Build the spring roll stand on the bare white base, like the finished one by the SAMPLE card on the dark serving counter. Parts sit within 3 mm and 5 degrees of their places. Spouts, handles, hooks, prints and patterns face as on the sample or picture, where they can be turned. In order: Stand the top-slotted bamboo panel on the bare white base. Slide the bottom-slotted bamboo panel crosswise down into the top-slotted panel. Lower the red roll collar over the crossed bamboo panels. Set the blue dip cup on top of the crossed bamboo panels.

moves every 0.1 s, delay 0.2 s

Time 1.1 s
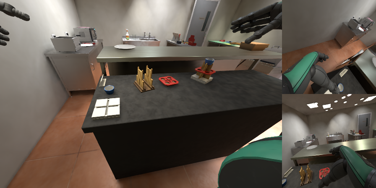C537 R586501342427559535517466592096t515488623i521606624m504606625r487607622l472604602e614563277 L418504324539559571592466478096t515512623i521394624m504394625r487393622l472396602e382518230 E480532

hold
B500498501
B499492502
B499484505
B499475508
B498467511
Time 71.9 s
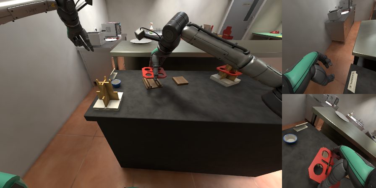C540 R512552356489599499497500600096t515481620i521609623m504602625r488605621l472600605e584533286 L430535393524595520570498429026t515474624i524433626m506432625r490460566l478461559e404508287 E508534

R451479478500502499500
R451480477500503499500t499506501m501495501r499497501l500498501
R450483477500503500500e462481504
R449487476500503500500
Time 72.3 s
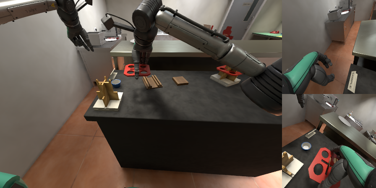C540 R494545348490599500500500600096t515481620i521609623m504602625r487605622l472600605e573528289 L430535393524595520570498429026t515474624i524433626m506432625r490460566l478461559e404508287 E508534

R450492477500503500500e459480499
R452500477501503500500e464476496
R457506480e470473492
R470512486501502500500e480478492
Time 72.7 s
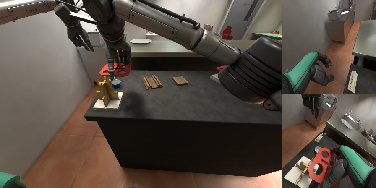C540 R471541338490599500505500600096t516481620i521608623m505602626r487604622l472599605e553519289 L430535393524595520570498429026t515474624i524433626m506432625r490460566l478461559e404508287 E508534

R483514492e490486494
R494510497e497493497
Re501498499
hold
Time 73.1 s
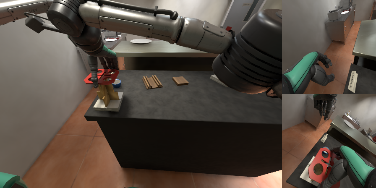C540 R462546334490600501506500600096t516481620i521608623m505602626r487604622l472599605e547512287 L430535393524595520570498429026t515474624i524433626m506432625r490460566l478461559e404508287 E508534

Rt497506502i500491503r500499500
hold
hold
hold
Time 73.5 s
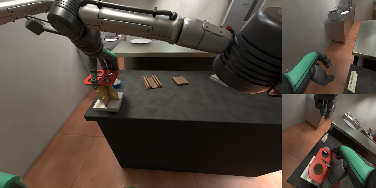C540 R462546334490599501506500600096t515481620i521608623m505602626r487604622l472599605e548512287 L430535393524595520570498429026t515474624i524433626m506432625r490460566l478461559e404508288 E508534

hold
Ri500493503m500496500r501498501
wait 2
R498502501499501499500
R497504502e493496498
